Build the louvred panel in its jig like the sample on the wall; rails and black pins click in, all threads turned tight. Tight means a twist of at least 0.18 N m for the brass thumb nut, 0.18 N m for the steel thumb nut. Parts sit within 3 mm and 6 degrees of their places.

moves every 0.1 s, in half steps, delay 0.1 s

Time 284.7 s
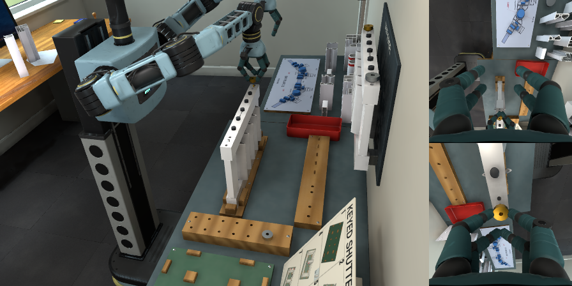C534 R521642562503600507409500541018t519484631i519518631m481506626r481494626e468595500 L536622616500600500596500471050t518533631i519467631m481467631r481533631e479596658

R498512496
R498512498
R498512498
R496512500
R496510498
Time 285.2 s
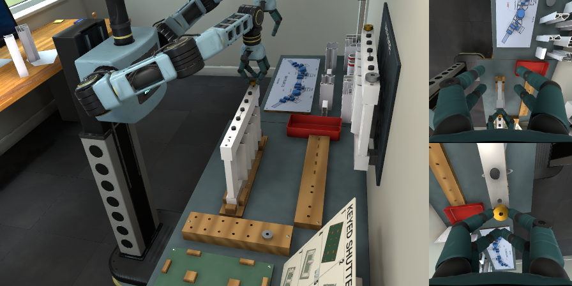C534 R521644561503600507409500541018t519484631i519518631m481506626r481494626e469596499 L536622616500600500596500471050t518533631i519467631m481467631r481533631e479596658

hold
hold
R496498498
hold
hold
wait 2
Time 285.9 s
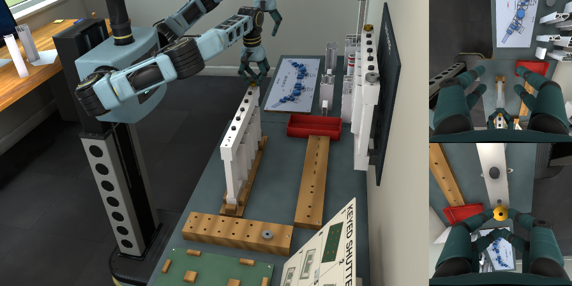C534 R521645562503600507409500541018t519483631i519518631m481506626r481494626e469596499 L536622616500600500596500471050t518533631i519467631m481467631r481533631e479596658

hold
R498498496500516500500
R500498494500538500500
R504498488500576500500
R508496484500610500500
R508496480500634500500
R506496478500646498500
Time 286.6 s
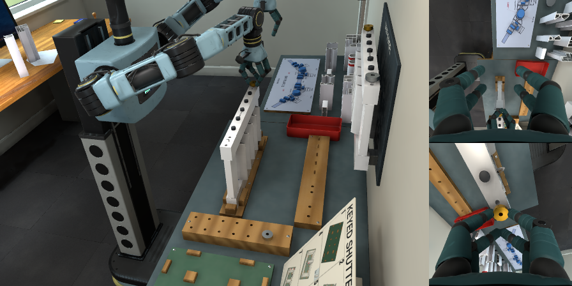C534 R522645561505600506428500569018t518484631i519518631m481506626r481494626e468595499 L536622616500600500596500471050t518533631i519467631m481467631r481533631e479596658

R500496476500648498500
R496496476500642498500
R496496482500604500500
R496496488500560500500
hold
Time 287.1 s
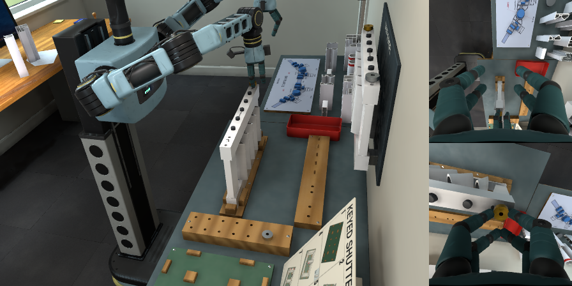C534 R523645557508600499515500599018t519484631i519518631m481506626r481494626e467592499 L536622616500600500596500471050t518533631i519467631m481467631r481533631e479596658

hold
hold
Rt500514494i500475488m500490495r500510495
Rt500507497i500487495m500495498r500505498 Lt500495501i500505500m500505500r500495501
Rt500501500i500501500m500501500r500499500
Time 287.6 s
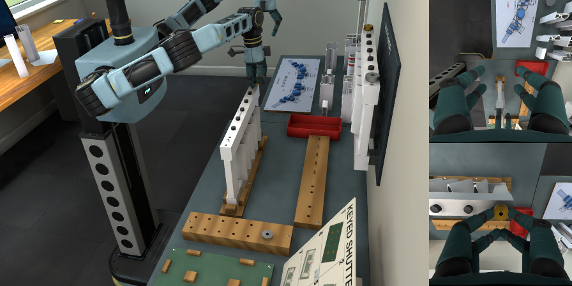C534 R523645556508600498525500597018t519484631i519518631m481506626r481494626e467591500 L536622616500600500596500471049t518533631i519467631m481467631r481533631e479596658

Rt500498500i500502500m500502500r500498500 Li500506500m500505500
Rt500496500i500504500m500504500r500496500 Lt500498500i500502500m500502500r500498500
Rt500489500i500509500m500513502r500487502 Lt500491498i500513497m500513497r500487497
Rt500488500i500512499m500518503r500482503 Lt500498499i500502499m500502499r500498499
Ri500508499m500517503r500483503 Lm500501500
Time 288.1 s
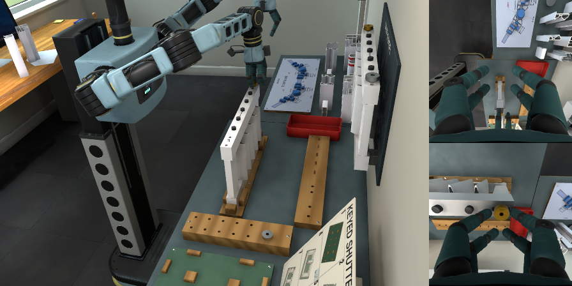C534 R523645556508600498525500597033t519476631i519525632m481514628r481487628e467591500 L536622616500600500596500471031t518524631i519477631m481476630r481523630e479596658

Rt500496500i500503500m500512503r500488503 Lt500503501i500496501r500504501
Rm500507502r500493502
Ri500499500m500504501r500496501
hold
Rm500502500r500498500
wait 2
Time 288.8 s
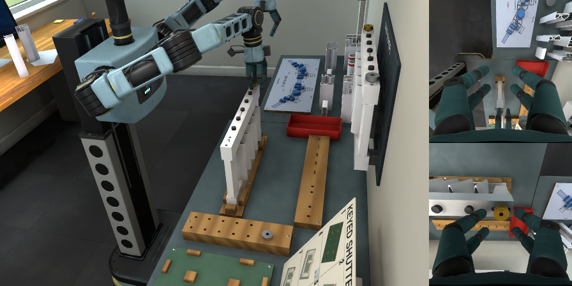C534 R523645556508600498525500597044t519470631i519530631m481530631r481470631e467591500 L536622616500600500596500471036t518526631i519474631m481474631r481526631e479596658

R496494498
R496486498
R496474488500508500500
R496462468500522500500
R495452438500536500500
R495446406500548500500
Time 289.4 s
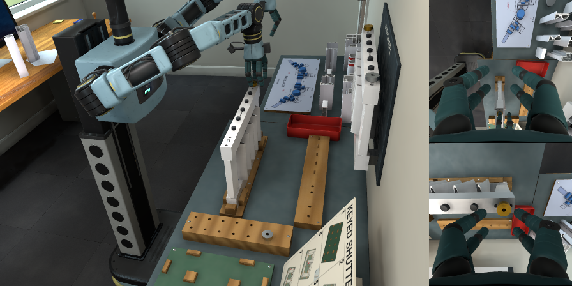C534 R523641554508600497531500595044t519470631i519530631m481530631r481470631e466590499 L536622616500600500596500471036t518526631i519474631m481474631r481526631e479596658

R496454380500548500500
R496470362500538500500
R494490354500528500500 L494500484500488500500
R494502350500522500500 L489504460498468498500
R494510348498520502500 L481508428498442498500
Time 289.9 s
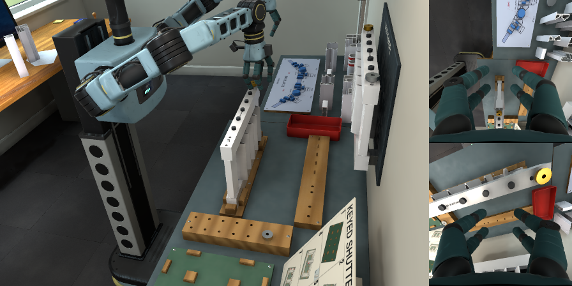C534 R523634529508600496556499583044t519470631i519530631m481530631r481470631e462584481 L536622615500600499597500474036t518526631i519474631m481474631r481526631e479596658

R496514348498518502500 L473512396496418498500
R496514350498518502500 L468514372494400498500
R496516350500518500500 L466516360494388498500e531462450
R494520352500518500500 L464516353492384498500e533456440
R494526352500518500500 L464516353492382498500e533452430
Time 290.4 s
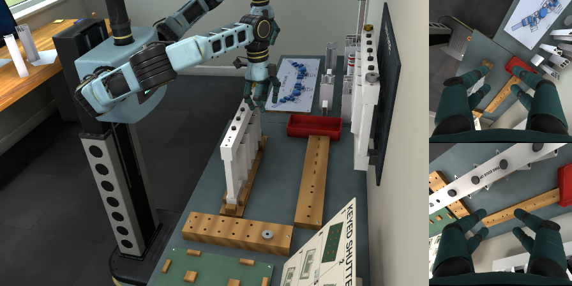C534 R522637499506600495566499575044t519470631i519530631m481530631r481470631e455585461 L531625593503600498594498534036t518526631i519474631m481474631r481526631e483592653

R494536356498518500500 L462518353492382496500e533452420
R492550362498518500500 L464518353492380496500e533450408
R492564368498518500500 L466526368492390498500e529458410
R490576374498518500500 L472540390492410498500
R490584378498518500500 L479554424494436498500
